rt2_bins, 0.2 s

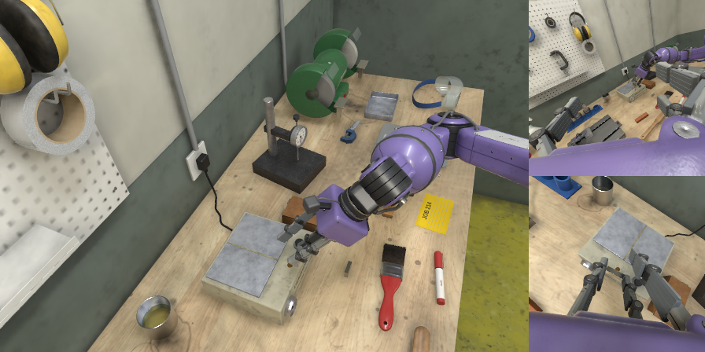R 496 -450 1055, 59 -24 -77, -37 -93 1, 34. L 460 101 1334, 21 -97 -7, -97 -20 -10, 128. Camera 659 -16 1712, -18 -70 -69, -94 34 -9

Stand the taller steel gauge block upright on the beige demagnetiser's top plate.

0 156 113 136 129 127 125 198 128 128 128 128 128 128 0
